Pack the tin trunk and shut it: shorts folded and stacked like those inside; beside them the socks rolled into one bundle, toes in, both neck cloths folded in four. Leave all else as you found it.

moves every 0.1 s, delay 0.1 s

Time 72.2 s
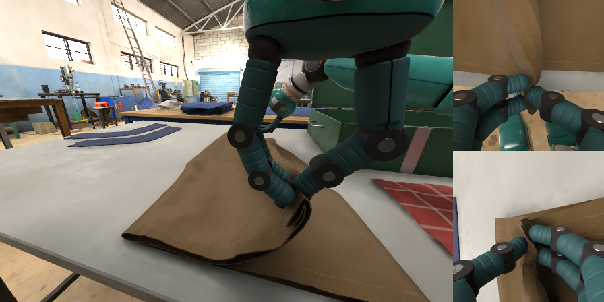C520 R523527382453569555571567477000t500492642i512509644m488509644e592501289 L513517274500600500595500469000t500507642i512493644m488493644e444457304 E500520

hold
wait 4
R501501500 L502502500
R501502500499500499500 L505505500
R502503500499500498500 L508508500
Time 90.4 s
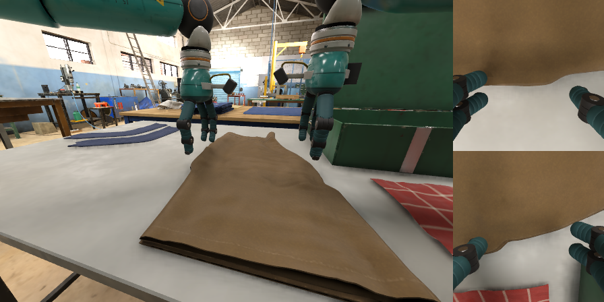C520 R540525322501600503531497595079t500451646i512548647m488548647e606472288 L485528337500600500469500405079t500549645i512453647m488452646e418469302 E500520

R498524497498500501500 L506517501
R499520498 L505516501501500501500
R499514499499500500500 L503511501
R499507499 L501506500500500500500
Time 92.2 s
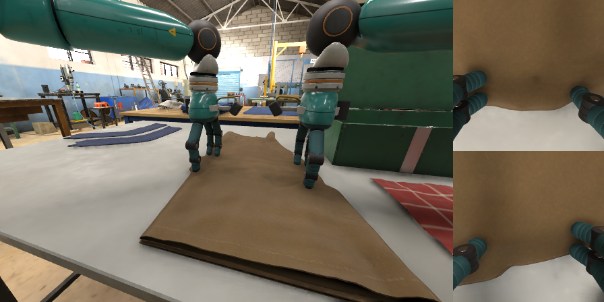C520 R539538321500600500531500595080t500451646i512548647m488548647e606478288 L488538338500600501469501405080t500549645i512453647m488452646e422474302 E500520

hold
L500501500
Rt500502500i500498500m500498500 Lt500498500m500501500
Rt500507500i500496500m500496500 Lt500493500i500504500m500504500
Rt500512500i500491500m500492500 Lt500488500i500508500m500508500
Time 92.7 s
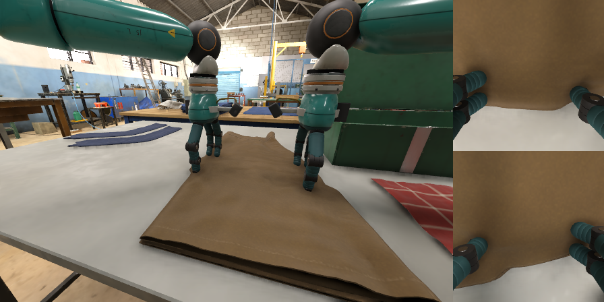C520 R539538321500600501531499595078t500452646i512547647m488547647e606479288 L488538337500600501469501405079t500548645i512453647m488452646e421474302 E500520

Rt500516498i500488499m500489499 Lt500485499i500511500m500511500
Rt500514498i500488499m500489499 Lt500486498i500512499m500513499
Ri500491499m500491499 Lt500491499i500510499m500511500
Rt500505500i500494500m500494500
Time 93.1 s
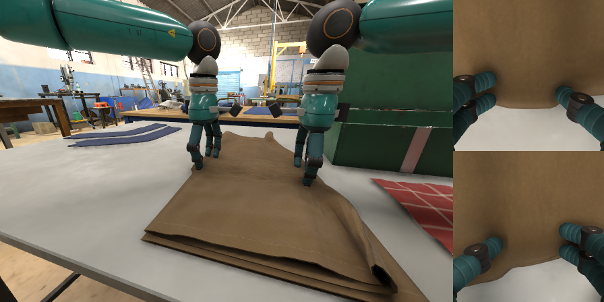C520 R539538321500600501531499595050t500468644i512535646m488536646e606479288 L488538338500600501469501405052t500532644i512464646m488463646e421474302 E500520

Rt500499500i500499500m500499500 Lt500501500i500502500m500502500
Rt500493502i500505501m500504501 Lt500507501i500496500m500497500
Rt500489502i500508501m500508501 Lt500511501i500493500m500494500
Rt500490501i500507501 Li500493501
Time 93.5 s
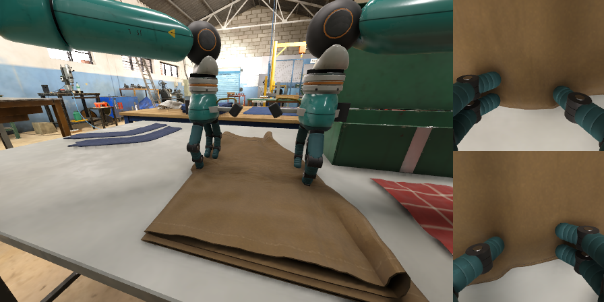C520 R539538321500600501531499595052t500466645i512534646m488535647e606479288 L488538337500600501469501405052t500534645i512465646m488464646e421474302 E500520

Rt500494500i500505500m500504500 Li500494501m500495501
Li500495501m500496501
hold
Rt500501500i500499500m500499500 Lt500499500i500499500m500499500
Rt500506500i500495500m500495500 Lt500494500i500505500m500505500
Rt500512498i500491499m500491499 Lt500487499i500511499m500511499
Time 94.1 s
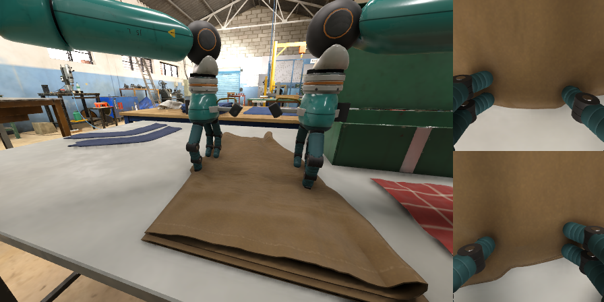C520 R539538321500600501531499595064t500459646i512540646m488540647e606479288 L488538337500600501469501405065t500541645i512459647m488459647e421474302 E500520

Rt500515497i500488498m500488498 Lt500482497i500515498m500515498
Rt500512498i500490499m500490499 Lt500485497i500514498m500514498
Rt500506500 Lt500491499
Lt500497500i500505500
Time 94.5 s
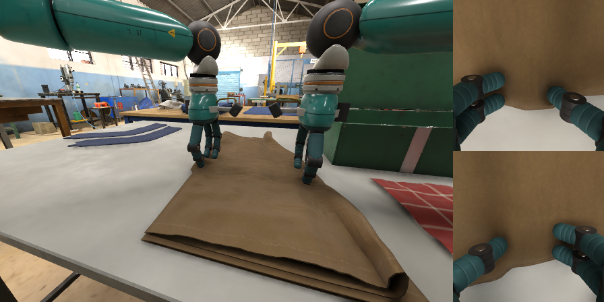C520 R539538321500600501531499595039t500473643i512529645m488529646e606479288 L488538338500600501469501405036t500524643i512472645m488471645e421474302 E500520

Rt500498501i500500501m500500501 Lt500502501i500500501m500501501
Rt500494501i500504501m500504501 Lt500508501i500495501m500495501
Rt500492501i500506501m500506501 Lt500511502i500492501m500492501
Rt500493501 Lt500510502i500492501m500492501
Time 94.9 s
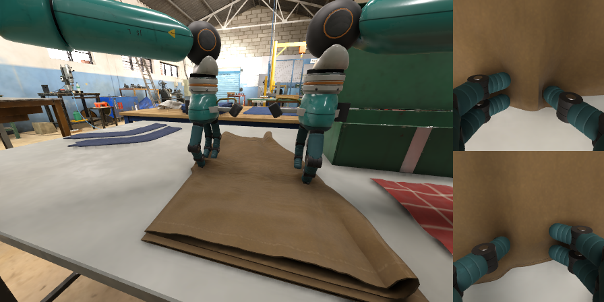C520 R539538321500600501531499595038t500473644i512528646m488528646e606479288 L488538337500600501469501405033t500525644i512475646m488474646e421474302 E500520

Lt500506501m500493501
Rm500502500 Lm500495501
Lt500502500i500497500m500496501
Rm500499500 Lt500501500i500499500m500498500
